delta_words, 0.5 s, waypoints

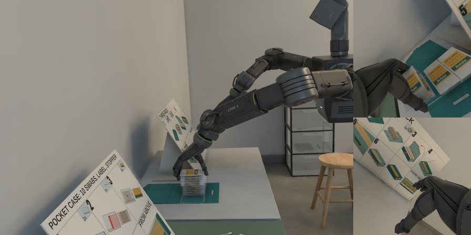R 199 368 1721, 0 100 0, -98 0 17, 81, tips 13 -15 101, 17 92 103, 3 94 103, -11 95 99, -24 92 83. L 19 442 1223, 7 100 -1, 99 -7 -12, 81, tips 13 10 103, 17 -87 105, 3 -81 105, -11 -81 102, -23 -90 84. Base. Camera 532, -1 19 98, 100 7 0

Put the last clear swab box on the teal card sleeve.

R right 0i501502498m500500500r500500500l500500500 L left 2 down 51 away 4 cw 1 close 14t500483503i500507501m500502500r500502500 B500500500
